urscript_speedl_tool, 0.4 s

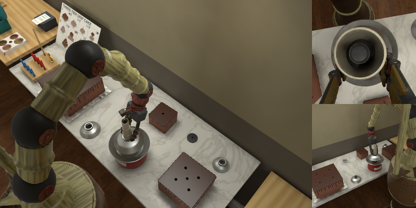R -148 1146 679, -29 93 -23, -62 0 78, 50. Base. Camera 1356, -1 80 60, 100 2 0

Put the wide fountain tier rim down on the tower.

speedl(in_tool([-0.004, 0.001, 0.009, 0.00, 0.00, 0.00]), a=5)
rq_move(128)
set_base([0.000, 0.000, 0.000])
